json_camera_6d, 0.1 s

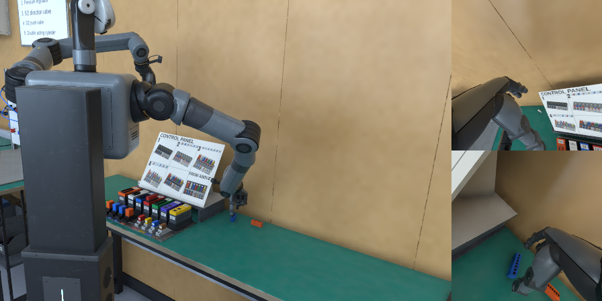R 46 271 1594, -5 97 23, 42 -19 89, 47, tips 17 3 124, 27 89 125, 6 44 75, -13 40 66. L -350 -262 1595, -5 97 24, -4 24 -97, 96, tips 17 13 122, 29 -106 123, 6 -107 125, -18 -107 121. Base. Camera 694, 4 -97 -24
{"right": {"position": [0.046, 0.271, 1.594], "rotation": [-0.905, -0.145, 0.400, 0.422, -0.186, 0.887], "gripper": 0.047, "thumb": [0.017, 0.003, 0.124], "index": [0.027, 0.089, 0.125], "middle": [0.006, 0.044, 0.075], "ring": [-0.013, 0.040, 0.066]}, "left": {"position": [-0.350, -0.262, 1.595], "rotation": [0.998, 0.052, -0.024, -0.035, 0.237, -0.971], "gripper": 0.096, "thumb": [0.017, 0.013, 0.122], "index": [0.029, -0.106, 0.123], "middle": [0.006, -0.107, 0.125], "ring": [-0.018, -0.107, 0.121]}, "base": [0.000, 0.000, 0.000]}

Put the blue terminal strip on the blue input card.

{"right": {"position": [0.044, 0.272, 1.594], "rotation": [-0.906, -0.144, 0.398, 0.419, -0.189, 0.888], "gripper": 0.047, "thumb": [0.016, 0.003, 0.124], "index": [0.028, 0.089, 0.125], "middle": [0.006, 0.044, 0.076], "ring": [-0.013, 0.040, 0.066]}, "left": {"position": [-0.350, -0.262, 1.595], "rotation": [0.998, 0.052, -0.024, -0.036, 0.237, -0.971], "gripper": 0.096, "thumb": [0.017, 0.013, 0.122], "index": [0.029, -0.106, 0.123], "middle": [0.006, -0.107, 0.125], "ring": [-0.018, -0.107, 0.121]}, "base": [0.000, 0.000, 0.000]}
